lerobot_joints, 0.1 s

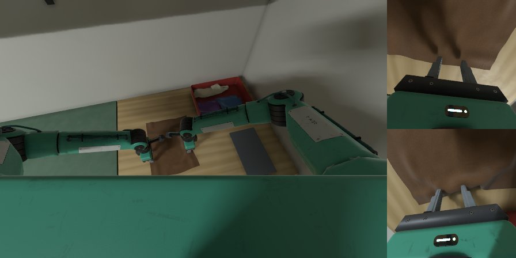R joints 64 10 -113 85 64 -61 -17, 459 32 34, -1 3 -100, 97 24 0, 46. L joints 51 48 -101 107 49 -61 -4, 405 229 29, 1 -3 -100, -97 -24 0, 46. Torso joints 821. Base. Head 0 60. Camera 122 2 815, 50 0 -87, 0 -100 0
{"right_j1.pos": 64.0, "right_j2.pos": 9.9, "right_j3.pos": -113.1, "right_j4.pos": 85.4, "right_j5.pos": 63.8, "right_j6.pos": -60.8, "right_j7.pos": -16.5, "right_grip.pos": 42, "left_j1.pos": 50.9, "left_j2.pos": 48.2, "left_j3.pos": -101.1, "left_j4.pos": 107.2, "left_j5.pos": 48.8, "left_j6.pos": -61.1, "left_j7.pos": -3.6, "left_grip.pos": 42, "t1.pos": 821.2, "forward.pos": 0.0, "left.pos": 0.0, "turn_left.pos": 0.0, "pan.pos": -0.1, "tilt.pos": 59.9}

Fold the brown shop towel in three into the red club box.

{"right_j1.pos": 63.3, "right_j2.pos": 9.9, "right_j3.pos": -113.3, "right_j4.pos": 84.5, "right_j5.pos": 63.4, "right_j6.pos": -60.2, "right_j7.pos": -17.0, "right_grip.pos": 42, "left_j1.pos": 50.5, "left_j2.pos": 47.8, "left_j3.pos": -101.2, "left_j4.pos": 106.4, "left_j5.pos": 48.5, "left_j6.pos": -60.5, "left_j7.pos": -3.7, "left_grip.pos": 42, "t1.pos": 821.2, "forward.pos": 0.1, "left.pos": -0.2, "turn_left.pos": 0.0, "pan.pos": 0.0, "tilt.pos": 60.0}
